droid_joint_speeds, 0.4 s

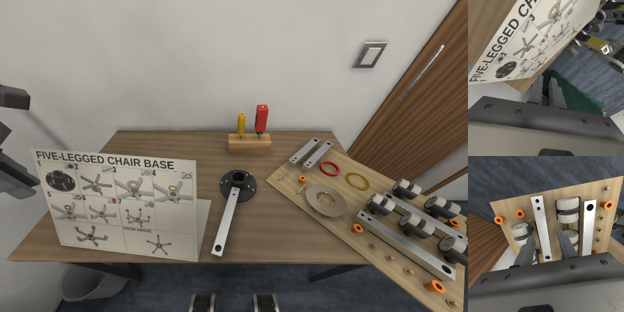R joints 60 100 -78 84 -83 73 118, 288 -613 138, 0 0 -100, -72 69 0, 44. L joints 105 94 -81 131 -74 108 -23, 269 360 300, 0 -1 -100, -89 -46 0, 14. Torso joints 436. Base. Head 0 46. Camera 120 0 530, 69 0 -72, 0 -100 0

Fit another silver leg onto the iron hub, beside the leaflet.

[-0.06, -0.03, -0.08, -0.28, 0.12, -0.10, -0.12, 0.60, 0.00, 0.00, 0.00, 0.00, 0.00, 0.00, 0.00, 0.87, 0.000, 0.000, 0.000, 0.000, 0.00, 0.00]
